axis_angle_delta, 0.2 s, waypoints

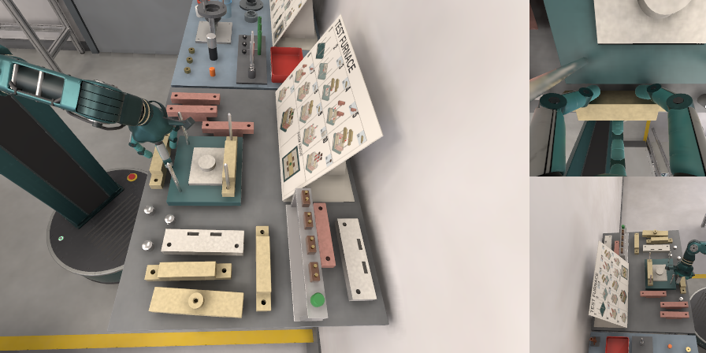R 369 176 34, 0 -1 -100, 9 -100 1, 59, tips 0 -38 153, 33 19 153, -33 19 153. Base. Camera 807 -37 605, -26 47 -85, 83 56 5

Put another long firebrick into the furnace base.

position: 0.0 0.0 0.0; rotation: 0.86 0.48 0.17 0.4; gripper: 4.7; thumb: 0.0 0.6 0.0; index: -0.5 -0.3 0.0; middle: 0.5 -0.3 0.0
base: 0.0 0.0 0.1
